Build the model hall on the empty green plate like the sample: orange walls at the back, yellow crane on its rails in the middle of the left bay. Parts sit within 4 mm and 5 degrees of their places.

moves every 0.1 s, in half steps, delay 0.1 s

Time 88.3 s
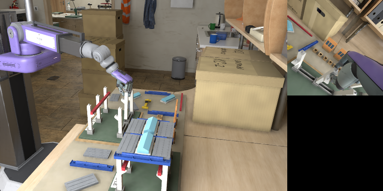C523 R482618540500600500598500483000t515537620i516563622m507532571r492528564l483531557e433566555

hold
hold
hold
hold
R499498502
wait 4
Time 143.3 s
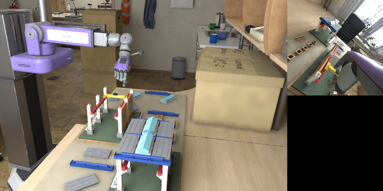C523 R481612569499600504483503401019t515521622i515574623m506536587r492531578l482532570e456560599

R587510587
R584516590
R577522591501500498500
R573526596
R568530597
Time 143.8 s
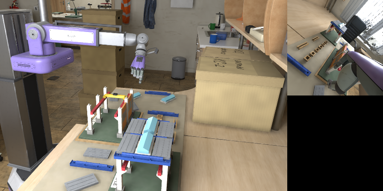C523 R502616590500600503483503401019t515521622i515574623m506536587r492531578l482532570e476563616

R565532600
R558536599
R555538602501500498500
R551540603
R546542605
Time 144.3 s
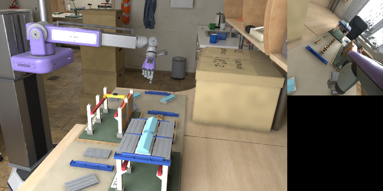C523 R517625614500600503483503401019t515521622i515574623m506536587r492531578l482532570e491570636

R541546606
R537548604
R534554603
R530556601
R523562597
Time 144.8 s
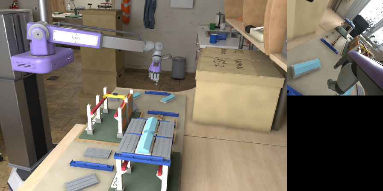C523 R527637640500600503483503401019t515521622i515574623m506536587r492531578l482532570e503581659

R520566589500498500500
R514562565
R507554543
R502536518
R500524506
